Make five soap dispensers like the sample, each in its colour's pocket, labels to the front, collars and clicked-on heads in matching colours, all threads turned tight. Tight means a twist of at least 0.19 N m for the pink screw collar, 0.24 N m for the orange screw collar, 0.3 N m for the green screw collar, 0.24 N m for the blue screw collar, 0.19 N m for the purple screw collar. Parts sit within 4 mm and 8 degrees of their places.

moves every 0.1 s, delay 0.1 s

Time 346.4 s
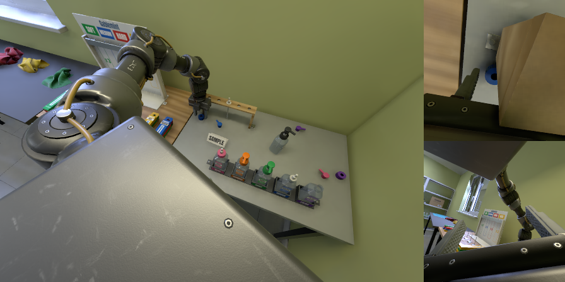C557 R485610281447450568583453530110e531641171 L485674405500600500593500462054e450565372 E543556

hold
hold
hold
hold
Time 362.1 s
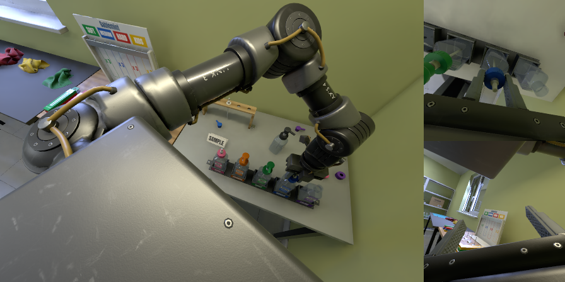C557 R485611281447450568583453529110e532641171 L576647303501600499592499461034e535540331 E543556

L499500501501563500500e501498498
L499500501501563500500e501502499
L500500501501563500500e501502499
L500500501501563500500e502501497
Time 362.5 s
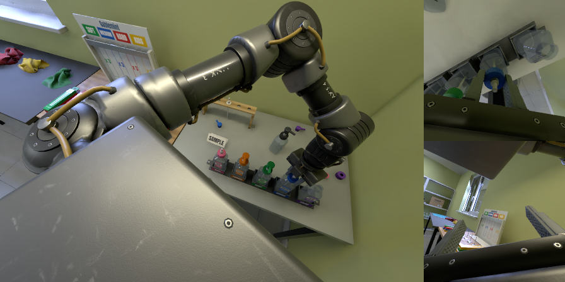C557 R485610281447450568583453529110e532641171 L576647302500600499535499406034e535540331 E543556

L500500501501563500500e502501497
L500500501501563500500e501498498
L500500501501563500500e501501499
L500500501501562499500e500500500
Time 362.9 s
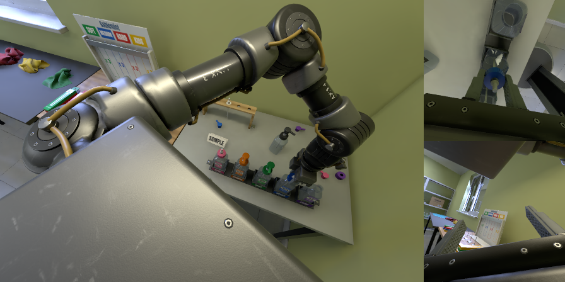C557 R485611281447450568583453529110e532641171 L576647302500600499455499411034e535541331 E543556

L500500501501563499500e500500500
L501500501500563499500e501498498
L501500501500563500500e501497498
L501500500500560499500
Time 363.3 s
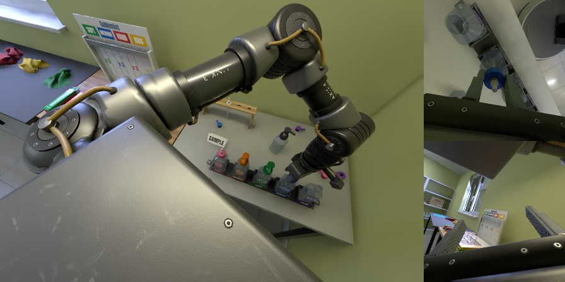C557 R485611281447450568583453530110e532641171 L576647303500600499404500472034e535540331 E543556

L500500500501557499500
L500500500501543499500
L500500500500524499500
hold
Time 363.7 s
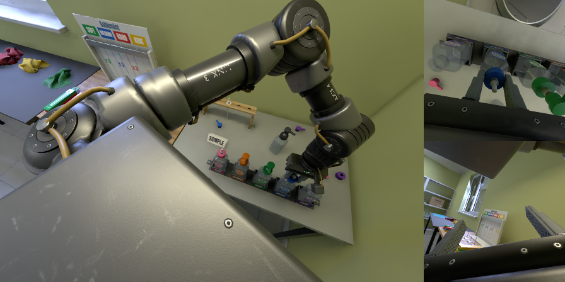C557 R485611281447450568583453530110e532641171 L576647303500600500409500542034e536537328 E543556

L500500500500501500500
hold
hold
L500500500500500500510
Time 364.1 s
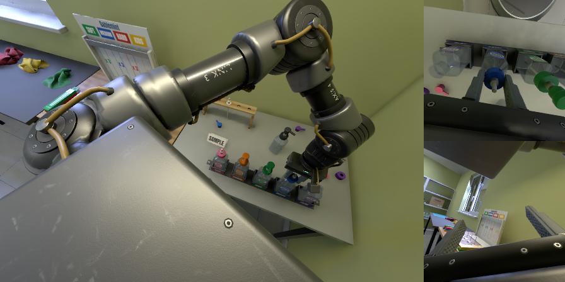C557 R485611281447450568583453530110e532641171 L576647303500600500412500548034e536537328 E543556

L500500500500500500507
hold
hold
L500500499500497500500
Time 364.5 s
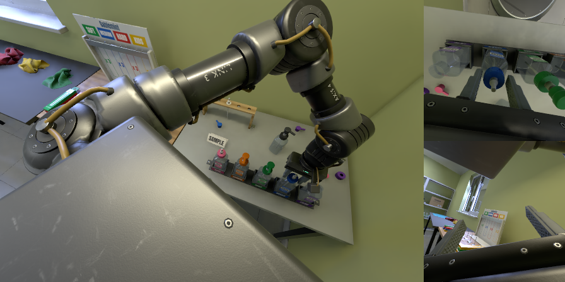C557 R485611281447450568583453530110e532641171 L576647303500600500412500548041e536537328 E543556

L500500499500481500500
L500500500500463500500
L500500501500448500500
L500500501500440500500
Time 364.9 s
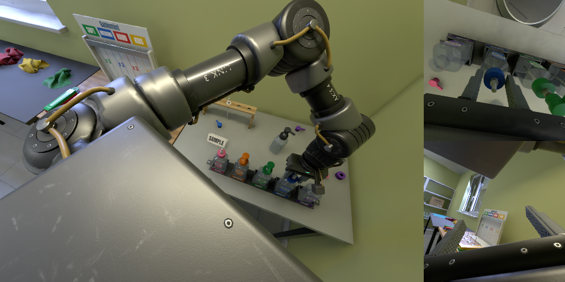C557 R485611281447450568583453529110e532641171 L576647303500600500404500528041e536539329 E543556

L500500500500436500500
L500500500500436500500
L500500499501436500500
L500500499501436500500
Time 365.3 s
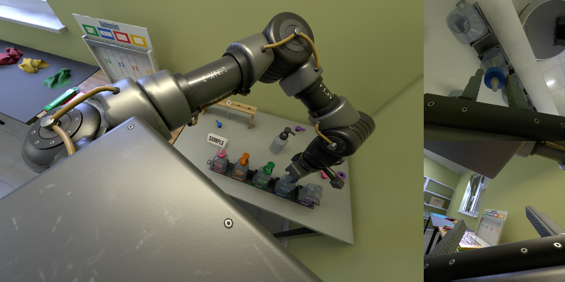C557 R485611281447450568583453530110e532641171 L576647303500600500413500451041e534545333 E543556

L500500500501435500500
L500500500500435500500
L500500500500436500500e498511503
L500500500500436500500e500503501
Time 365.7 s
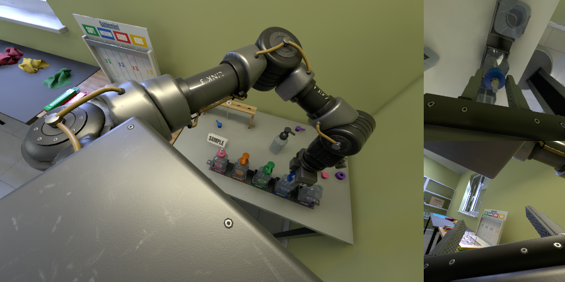C557 R485611281447450568583453530110e532641171 L576647303500600500478500402041e532552335 E543556

L500500500500436500500e501498500
L500500500500436500500e501498500
L500499500500436500500e500500501
L500500500500436500500e501500500
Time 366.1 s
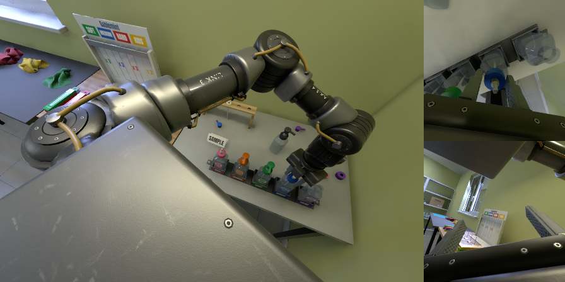C557 R485611281447450568583453530110e532641171 L576647303500600500557500418041e532552336 E543556

L499500500500436500500e500501501
L500499500500436500500e501499500
L499501499500435500500e502499500
L500500500500435500500
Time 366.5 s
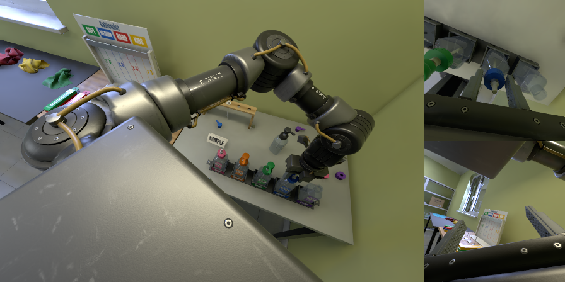C557 R485611281447450568583453530110e532641171 L576647303500600500599500487041e532552336 E543556

L500500500500435501500e502501499
L500499500500435501500e499503500
L500500500500436500500e502496499
L500500499500436500500
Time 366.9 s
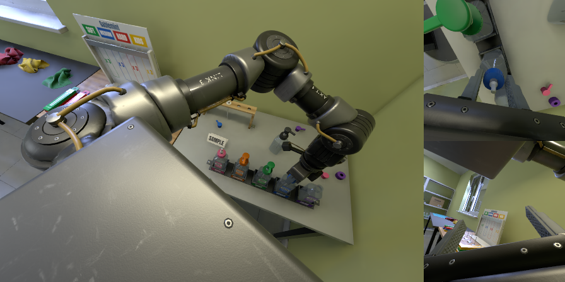C557 R485610281447450568583453530110e532641171 L576647303500600500575500566041e532552335 E543556

L500500500500436500500e500498500
L500500500500437500500
L500500501500447500500e500503501
L500500500500461500489
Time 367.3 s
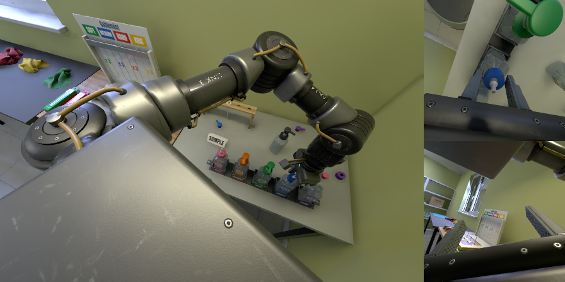C557 R485610281447450568583453530110e532641171 L576647303500600500503500600041e532553336 E543556

L500500500500478500500
L500500500500490500500
hold
L500500500500503500500
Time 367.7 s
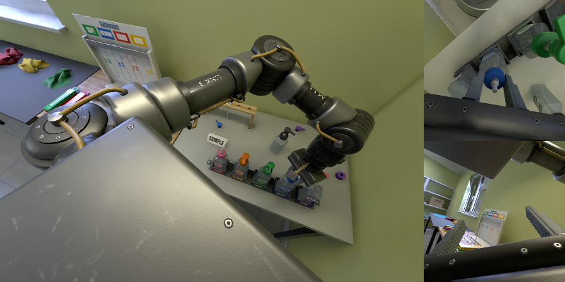C557 R485611281447450568583453530110e532641171 L576647303500600500467500594034e532555336 E543556

L500500500500518500500
L500500500500536500500
L500500500500552500500e504484496
L500500500500560500500
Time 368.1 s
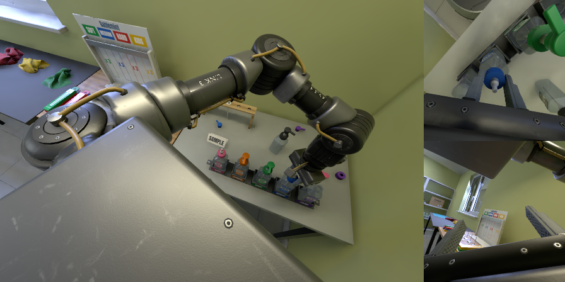C557 R485611281447450568583453530110e532641171 L576647303500600500486500599034e532554336 E543556

L499500500500562500500
L499500500500563500500
L499500500500563500500e505484491
L500500500500563500500
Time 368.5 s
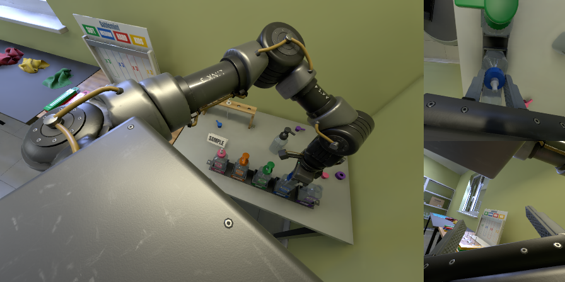C557 R485611281447450568583453529110e532641171 L576647303500600500560500580034e533548334 E543556

L500500500501563500500
L500500500500563500500
L500500500500563500500e503491494
L500500501500563500500e501497498
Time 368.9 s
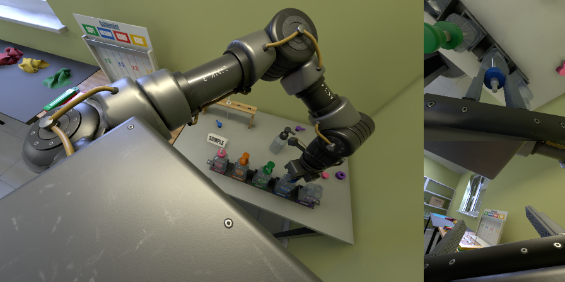C557 R485610281447450568583453530110e532641171 L576647302500600500599500511034e535542331 E543556

L500500501500562500500
L500500501500562500500e500499500
L500500500501563500500e501497498
L500500500501563500500e501502499
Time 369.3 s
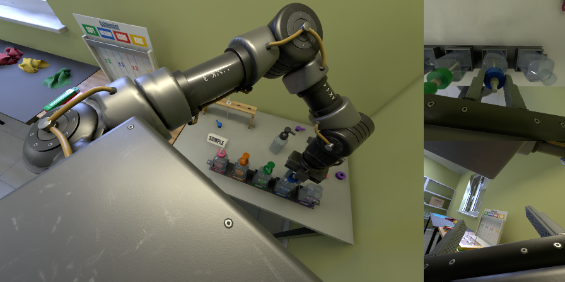C557 R485610281447450568583453530110e532641171 L576647303500600499576499435034e535540330 E543556

L500500501501563500500e500500500
L500500501500562500500e500501500
L500500501500563500500e500500500
L500500501501563500500e500498500
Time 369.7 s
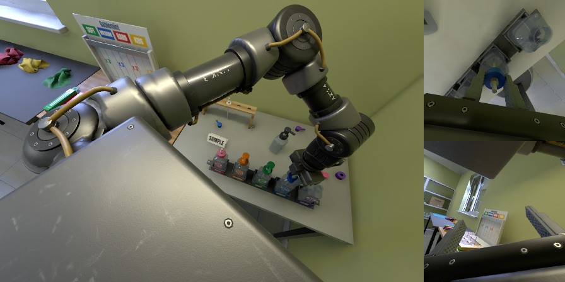C557 R485610281447450568583453530110e532641171 L576647302500600499505499400034e535541331 E543556

L500500501501564499500e500500500
L500500500501563499500e501498498
L500500501500563500500e500500500
L500500501501563500500e501502499
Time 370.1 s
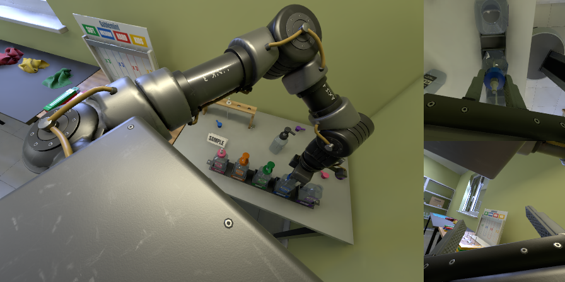C557 R485610281447450568583453530110e532641171 L576647303500600500430500428034e535541331 E543556

L500500500500564500500
L500500500500563499500e500500500
L500500500500559500500
L500500500500551500500
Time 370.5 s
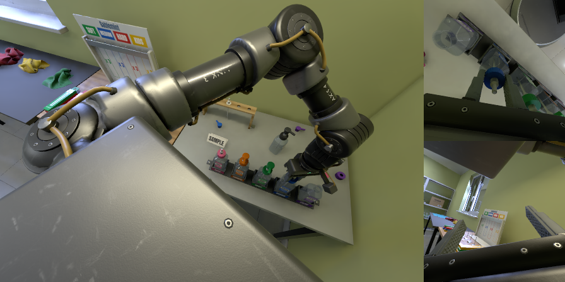C557 R485611281447450568583453529110e532641171 L576648303500600500400500502034e535540330 E543556

L500500500500533500500
hold
hold
hold
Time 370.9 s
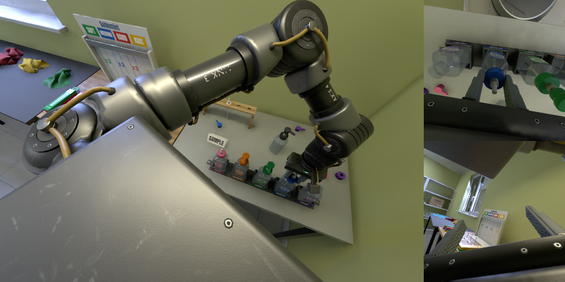C557 R485611281447450568583453529110e532641171 L576648303500600500412500547034e536539329 E543556

L500500500500500500510
L500500500500500500507
hold
hold
L500500500500497500500
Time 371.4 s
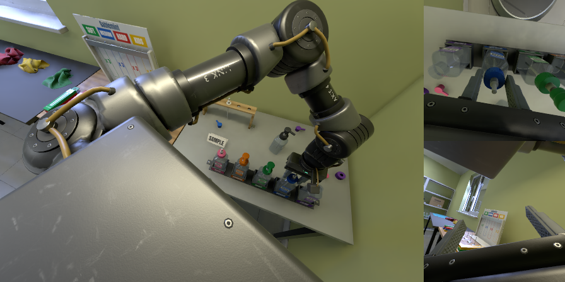C557 R485611281447450568583453530110e532641171 L576648303500600500412500548041e536539329 E543556

L500500500500481500500
L500500500500463500500
L500500500500447500500
L500500500500439500500
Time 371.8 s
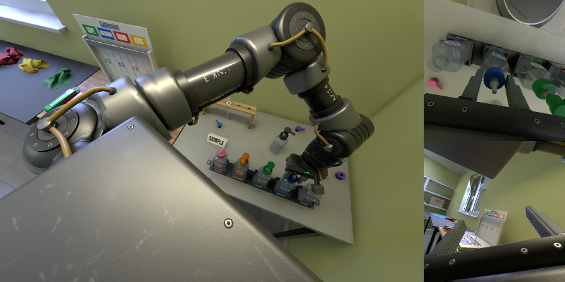C557 R485611281447450568583453530110e532641171 L576648303500600500404500527041e535540330 E543556

L500500500500436500500
L499500500501434500500
L499500500500435500500
L500500500500434500500
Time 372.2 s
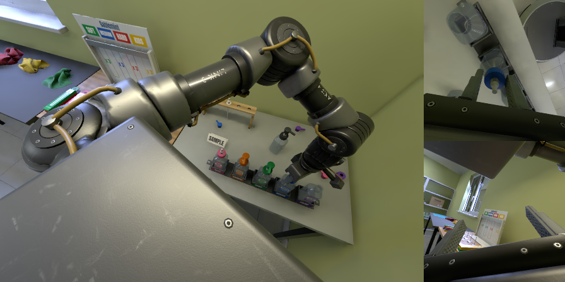C557 R485611281447450568583453530110e532641171 L576648302500600500414500449041e534547333 E543556

L500500500500434500500
L500500500500434500500e500509502
L500500500501435500500
L500500500500434500500e502500500
